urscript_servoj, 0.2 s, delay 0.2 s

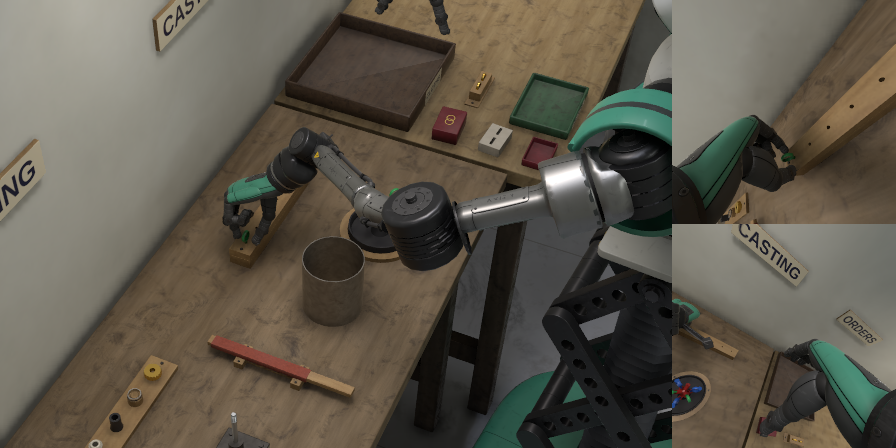R joints 94 35 -75 109 -119 93 -111, 494 -54 1167, 0 0 -100, 100 0 0, 96, tips 15 -12 123, 21 106 124, 4 106 125, -13 107 122, -28 104 102. L joints 67 32 -85 66 31 -62 53, 627 258 855, -5 33 -94, -99 -13 1, 10, tips 15 -29 125, 15 -64 126, 6 -44 74, -10 -40 66, -21 -39 60. Torso joints 336. Camera -174 1348 2227, 35 -61 -71, -86 -51 2
servoj([1.6476, 0.6184, -1.3102, 1.9019, -2.0730, 1.6149, -1.9345]) # right
rq_move(0) # right
set_thumb([0.015, -0.012, 0.123]) # right
set_index([0.021, 0.106, 0.124]) # right
set_middle([0.004, 0.106, 0.125]) # right
set_ring([-0.013, 0.107, 0.122]) # right
set_little([-0.028, 0.104, 0.102]) # right
servoj([1.1659, 0.5602, -1.4843, 1.1501, 0.5379, -1.0906, 0.9286]) # left
rq_move(228) # left
set_thumb([0.015, -0.029, 0.125]) # left
set_index([0.015, -0.064, 0.126]) # left
set_middle([0.006, -0.044, 0.074]) # left
set_ring([-0.010, -0.040, 0.066]) # left
set_little([-0.021, -0.039, 0.060]) # left
set_torso([0.336])

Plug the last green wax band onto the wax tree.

servoj([1.1681, 0.5528, -1.4825, 1.1358, 0.5405, -1.0866, 0.9220]) # left
rq_move(253) # left
set_thumb([0.015, -0.035, 0.125]) # left
set_index([0.016, -0.057, 0.126]) # left
set_little([-0.022, -0.040, 0.059]) # left
